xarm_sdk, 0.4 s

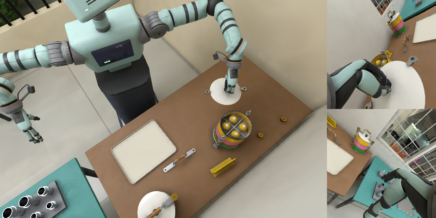R 367 -388 334, 0 0 -100, 100 0 0, 81, tips 13 -10 103, 18 89 104, 3 90 105. L 455 448 243, -1 0 -100, -95 32 1, 17, tips 13 -22 104, 17 -52 105, 3 -51 105. Base. Camera 794 34 1020, -41 11 -90, 36 93 -6
right.set_servo_cartesian([366.7, -388.4, 333.9, 179.9, 0.1, 90.1])
right.set_gripper_position(850)
right.move_thumb(12.6, -10.3, 103.3)
right.move_index(17.8, 89.0, 104.3)
right.move_middle(3.4, 89.6, 105.3)
left.set_servo_cartesian([455.2, 448.1, 243.2, 179.7, -0.2, -108.4])
left.set_gripper_position(180)
left.move_thumb(12.9, -22.2, 104.2)
left.move_index(17.2, -52.5, 104.9)
left.move_middle(3.1, -51.3, 104.9)
base.move(0.0, 0.0, 0.0)

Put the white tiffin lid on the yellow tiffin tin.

right.set_servo_cartesian([366.7, -389.0, 333.6, 180.0, -0.1, 90.1])
left.set_servo_cartesian([519.5, 440.8, 250.3, 179.6, -0.1, -92.7])
left.set_gripper_position(23)
left.move_thumb(13.6, -30.9, 102.3)
left.move_index(16.9, -46.7, 103.0)
left.move_middle(3.3, -48.7, 104.0)
base.move(-0.1, 0.1, 0.0)
